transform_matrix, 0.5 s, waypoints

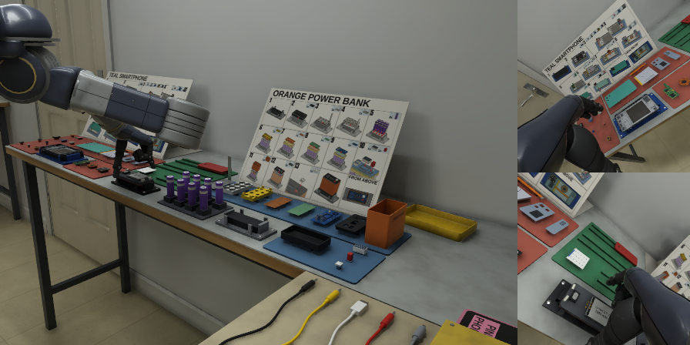R 374 -98 53, 0 0 -100, 100 0 0, 72, tips 15 -12 123, 15 106 124, 6 44 75, -10 40 66, -21 39 59. L 268 393 236, 0 0 -100, -100 0 0, 96, tips 15 12 123, 21 -106 124, 4 -106 125, -13 -107 122, -28 -104 102. Base. Camera -256 -1059 385, 74 61 -29, 64 -76 3
right matrix: -0.002 1.000 0.002 0.374 1.000 0.002 -0.003 -0.098 -0.003 0.002 -1.000 0.053; gripper: 0.072; thumb: 0.015 -0.012 0.123; index: 0.015 0.106 0.124; middle: 0.006 0.044 0.075; ring: -0.010 0.040 0.066; little: -0.021 0.039 0.059
left matrix: 0.000 -1.000 -0.002 0.268 -1.000 0.000 -0.002 0.393 0.002 0.002 -1.000 0.236; gripper: 0.096; thumb: 0.015 0.012 0.123; index: 0.021 -0.106 0.124; middle: 0.004 -0.106 0.125; ring: -0.013 -0.107 0.122; little: -0.028 -0.104 0.102
base: 0.000 0.000 0.000

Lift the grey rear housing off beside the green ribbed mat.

right matrix: -0.001 1.000 0.002 0.374 1.000 0.001 -0.003 -0.097 -0.003 0.002 -1.000 0.048; gripper: 0.048; thumb: 0.015 0.003 0.125; index: 0.015 0.086 0.125; little: -0.021 0.039 0.060
left matrix: -0.001 -1.000 -0.001 0.268 -1.000 0.001 -0.001 0.393 0.001 0.001 -1.000 0.236
